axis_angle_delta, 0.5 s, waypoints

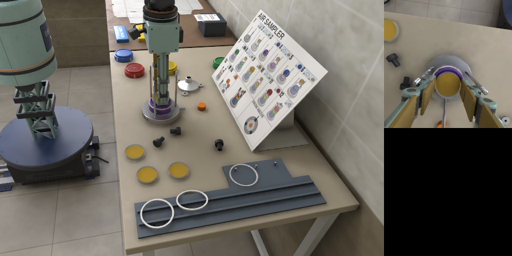R 550 -588 87, 0 0 -100, -1 100 0, 54. Base. Camera 430 -1360 632, 22 72 -66, 97 -23 7

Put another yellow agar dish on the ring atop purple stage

position: 0.0 0.0 -0.4; gripper: 5.1
base: 0.0 0.0 0.0
